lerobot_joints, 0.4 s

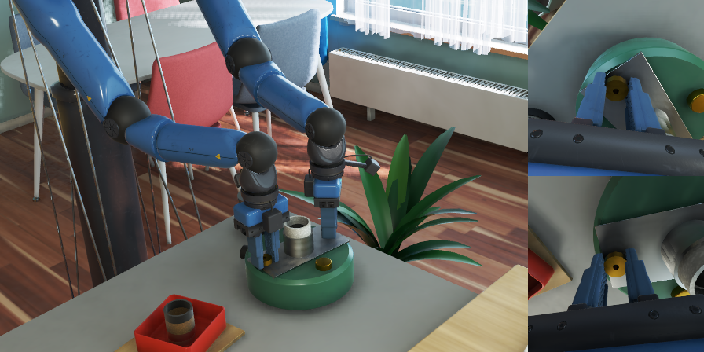R joints -10 33 63 0 -96 19, 622 -122 91, 0 0 -100, 16 99 0, 25. L joints -17 44 44 0 -88 -126, 646 41 90, 0 0 -100, 60 -80 0, 27. Torso joints 757. Base. Camera 1571 -999 912, -65 61 -45, 71 70 -7
{"right_j1.pos": -10.0, "right_j2.pos": 33.3, "right_j3.pos": 62.7, "right_j4.pos": -0.2, "right_j5.pos": -96.0, "right_j6.pos": 19.3, "right_grip.pos": 27, "left_j1.pos": -17.2, "left_j2.pos": 43.6, "left_j3.pos": 44.2, "left_j4.pos": -0.1, "left_j5.pos": -87.9, "left_j6.pos": -126.1, "left_grip.pos": 29, "t1.pos": 756.6, "forward.pos": 0.0, "left.pos": 0.0, "turn_left.pos": 0.0}

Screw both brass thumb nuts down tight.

{"right_j1.pos": -9.7, "right_j2.pos": 33.2, "right_j3.pos": 62.9, "right_j4.pos": 0.3, "right_j5.pos": -95.9, "right_j6.pos": 61.1, "right_grip.pos": 0, "left_j1.pos": -17.2, "left_j2.pos": 43.7, "left_j3.pos": 43.9, "left_j4.pos": 0.0, "left_j5.pos": -87.8, "left_j6.pos": -167.6, "left_grip.pos": 0, "t1.pos": 756.5, "forward.pos": 0.0, "left.pos": 0.0, "turn_left.pos": 0.0}
